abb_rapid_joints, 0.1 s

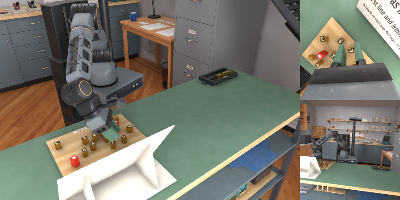R joints 49 40 83 35 60 74, 485 -340 932, 39 31 -86, 62 -79 0, 25. Torso joints 469. Base. Camera 975 -764 1442, -53 67 -51, 79 61 -2
MoveAbsJ [48.6,40.3,82.9,35.3,60.3,74.3], vmax, fine, tool0;
g_MoveTo 24.9;
Set_torso [469.1];
Set_base [0.0,0.0,0.0];

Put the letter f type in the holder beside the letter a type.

MoveAbsJ [48.5,41.0,83.2,35.5,59.4,73.7], vmax, fine, tool0;
Set_base [0.1,0.0,0.0];
